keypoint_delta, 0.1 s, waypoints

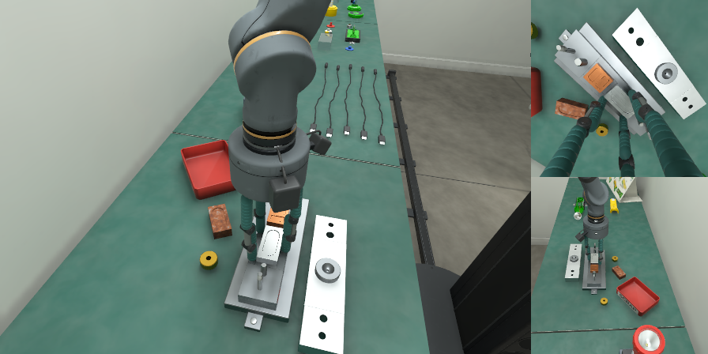R 10 409 309, 0 100 0, 97 0 -22, 49. Camera 462, 1 66 75, 100 -2 0

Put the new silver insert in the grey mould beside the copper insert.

R500500500509499498492499502
